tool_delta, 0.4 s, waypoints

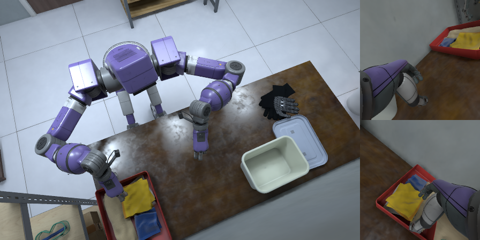R -263 1043 93, -7 99 12, 45 14 -88, 74, tips 15 2 124, 24 91 125, 6 92 125, -10 40 66. L 75 1057 251, 1 99 -10, -8 10 99, 44, tips 15 -17 124, 24 -76 125, 7 -76 125, -10 -40 66. Base. Camera 1200, 0 94 35, 100 0 0

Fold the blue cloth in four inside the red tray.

R500499500500500500501t500500500i500500500m500500500r500500500 L500501500500500500501t500500500i500500500m500500500r500500500 B392500500
